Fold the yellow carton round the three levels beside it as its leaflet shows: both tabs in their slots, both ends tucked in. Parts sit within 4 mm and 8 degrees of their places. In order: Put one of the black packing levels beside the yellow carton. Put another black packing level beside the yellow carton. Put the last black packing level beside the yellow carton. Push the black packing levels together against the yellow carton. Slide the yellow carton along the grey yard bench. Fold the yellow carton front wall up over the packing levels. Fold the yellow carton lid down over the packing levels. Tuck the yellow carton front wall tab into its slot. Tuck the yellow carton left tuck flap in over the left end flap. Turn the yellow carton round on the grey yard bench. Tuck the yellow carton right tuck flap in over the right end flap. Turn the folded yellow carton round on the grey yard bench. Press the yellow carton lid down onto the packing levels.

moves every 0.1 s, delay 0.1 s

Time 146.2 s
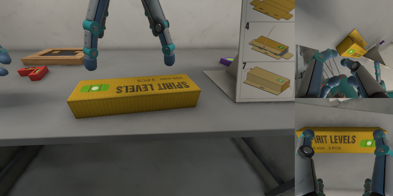C537 R492510300497598519420486559126t500421620i578500621m500583619r417500619e559444318 L436517298569572509487500599006t500500623i527500626m500480591r481500591e369484228 E479536

R497481496m500501499r499500499 L494493499500500503500
R499492498
Rm500499500 L500498499
Rm500498501r502500501
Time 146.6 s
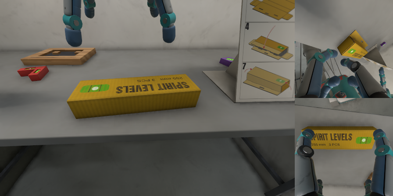C537 R491504299497598519420487559126t500421620i578500620m500583618r416500618e559439317 L434515298566574509487500599006t500500623i527500626m500480591r481500591e369481227 E479536

Rm500497502r503500502
Rm500496502r503500502
Rm500497501 Lt500501500
Rr501500500 Lt500511504i507500501m500497509r497500509
Rm500499500 Lt500534508i522500502m500483526r483500526
Lt500555504i536500500m500461531r461500531
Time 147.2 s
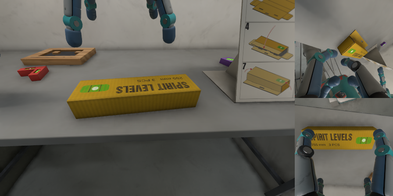C537 R491504299497598519420487559126t500421620i578500620m500579620r419500620e559439317 L434515298566574509487500599009t500503624i528500626m500480593r480500593e369481227 E479536

Rr502500501 Lt500557496i538500496m500453521r453500521
Rr502500501 Lt500540492i527500495m500467507r466500507
Lt500520494m500481499r481500499
Lm500492499
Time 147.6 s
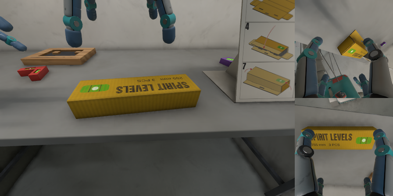C537 R491504299497598519420487559126t500421620i578500620m500579620r420500620e559439317 L434515298566574509487500599117t500565626i567500625m500435624r435500624e369481227 E479536

hold
hold
hold
hold
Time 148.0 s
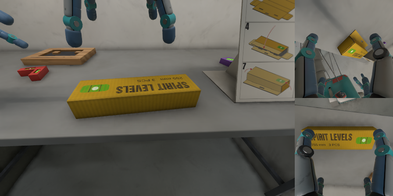C537 R491504299497598519420487559126t500421620i578500620m500579620r421500620e559439317 L434515298566574509487500599126t500573623i573500623m500427623r428500623e369481227 E479536

hold
hold
hold
hold
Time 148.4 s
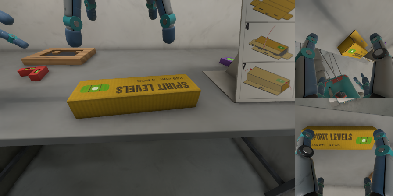C537 R491504299497598519420487559126t500421620i578500620m500579620r421500620e559439317 L434515298566574509487500599126t500573623i573500623m500427623r428500623e369481227 E479536

hold
hold
hold
hold
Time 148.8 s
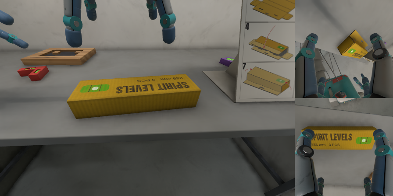C537 R491504299497598519420487559126t500421620i578500620m500579620r421500620e559439317 L434515298566574509487500599126t500573623i573500623m500427623r428500623e369481227 E479536

done
